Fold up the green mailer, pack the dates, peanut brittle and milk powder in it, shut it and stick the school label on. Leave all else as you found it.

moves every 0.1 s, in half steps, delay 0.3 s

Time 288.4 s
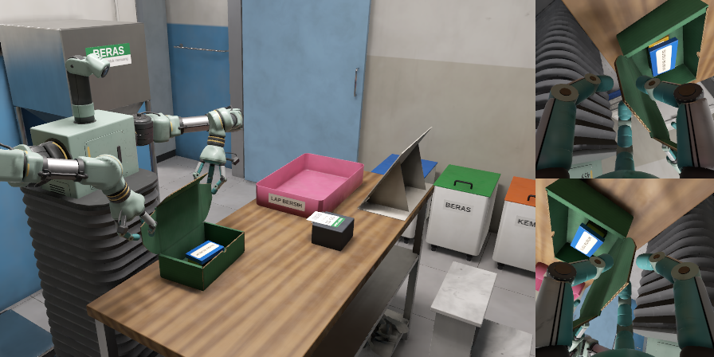C523 R414662536522590538410504544032t500476647i521512647m479512647e343590478 L451663610484590460590496456031t500524646i520488647m480488647e463627702

Rt500505500i496497500m505497500 Lt500496500i496502500m505503500
Rt500505500i495498500m505497500 L497496500t500496500i495502500m505503500
Rt500505500i495498500m505497500 Lt500496500i495502500m505503500
Rt500505500i495497500m505497500 Lt500496501i495503500m505503500
Rt500505500i495497500m505497500 Lt500496501i495503500m505503500
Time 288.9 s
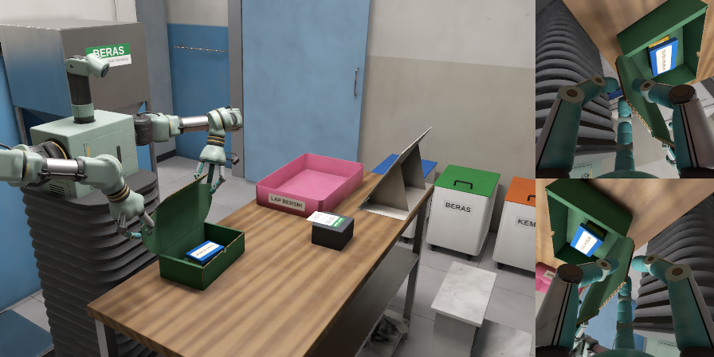C523 R414662536523590538410504544017t500484647i515508647m486508647e343590478 L451663610484590459590496456018t500518646i515492647m486492647e463627702

Rt500501500i495497500m502499500 Lt500501500i495503500m505503500
Ri494496499m501499499 Lt500501499i495503499m504503499
Rt500503499i498498498m504497498 Lt500497499i498501499m502501499
Rt500513494i487491491m515491491 Lt500486494i487507491m514508490
Rt500522487i476485480m526485480 Lt500477488i476513481m525514480
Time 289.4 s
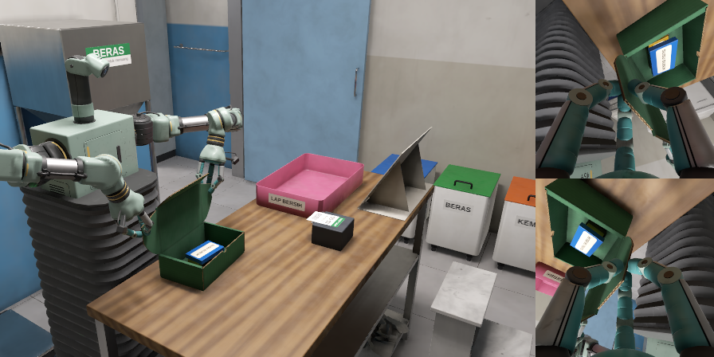C523 R414662536523590538410504544006t500489647i509506648m491506648e343590478 L451662610484590459590496456005t500513647i508495647m493496648e463627702

Rt500527481i470482472m530481472 Lt500473483i470517473m531518471
Rt500526482i471482473m529482474
Rm529482474
Rm529482473
hold
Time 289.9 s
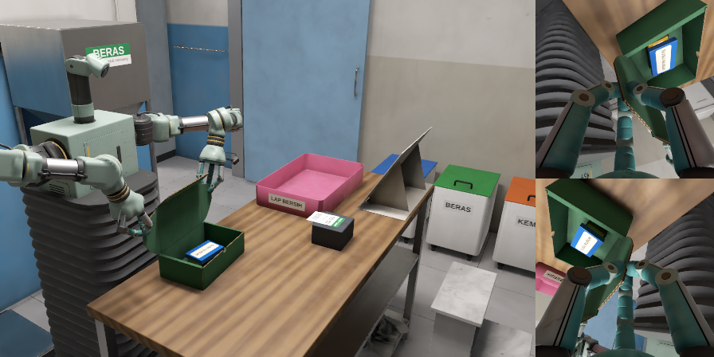C523 R414662536523590538410504544000t500492646i505504646m495504646e343590478 L451663610484590459590496456000t500510646i505496646m495497646e463627702

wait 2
R499496499497486495500 L499498501497514495500
R499496499494472489500 L500498500495528488500
R500498497492462485500 L501498501493538483500
R501498499492460485500 L503496500493540483500
R505496497491458486500 L504496498494540486500
R508496497492458488500 L510496495495542488500
R512496495494456489500e526500504 L512498492497542489500
